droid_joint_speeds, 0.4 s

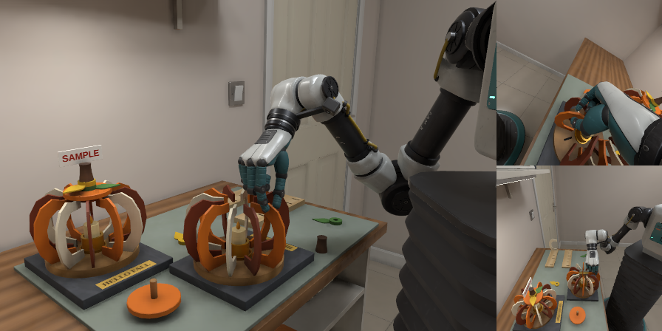R joints 7 22 136 57 -101 -8, 369 -161 173, -8 17 -98, 68 73 7, 7, tips 15 32 124, 16 62 126, 7 45 73, -10 41 65, -21 39 59. Torso joints 449. Base. Camera 403 521 422, 1 -97 -25, -100 -1 1

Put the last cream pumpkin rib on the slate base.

[0.16, 0.24, 0.00, 0.07, 0.08, 0.38, 0.93, 0.000, 0.000, 0.000, 0.000, 0.000, 0.000, 0.000, 0.000, 0.000, 0.000, 0.000, 0.000, 0.000, 0.000, 0.000, 0.000, 0.000, 0.000, 0.000]
